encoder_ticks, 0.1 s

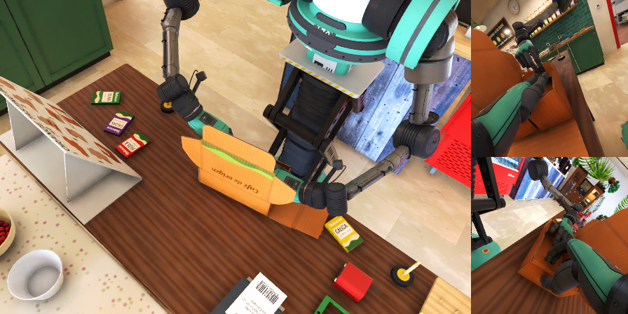R joints 63 47 -78 93 113 -61 -71, 422 -76 952, -3 15 -99, -20 97 15, 31, tips 15 24 124, 23 70 125, 6 71 125, -10 41 61, -21 40 55. L joints 7 25 -14 96 85 -73 -65, 393 82 890, -5 -44 -90, -24 88 -42, 29, tips 53 -105 74, 27 -144 96, 4 -153 102, -18 -145 97, -40 -125 83. Torso joints 359. Base. Camera 913 310 1750, -50 -34 -80, -63 78 6
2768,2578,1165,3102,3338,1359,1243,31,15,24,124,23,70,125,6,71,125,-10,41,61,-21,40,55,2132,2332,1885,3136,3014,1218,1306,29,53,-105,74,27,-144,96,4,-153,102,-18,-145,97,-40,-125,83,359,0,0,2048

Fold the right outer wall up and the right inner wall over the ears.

2788,2565,1144,3107,3298,1353,1278,15,15,30,123,23,68,125,6,68,124,-10,41,61,-21,40,55,2128,2323,1886,3110,3026,1218,1279,29,53,-104,74,27,-144,96,4,-153,102,-18,-145,97,-41,-125,83,358,0,0,2048
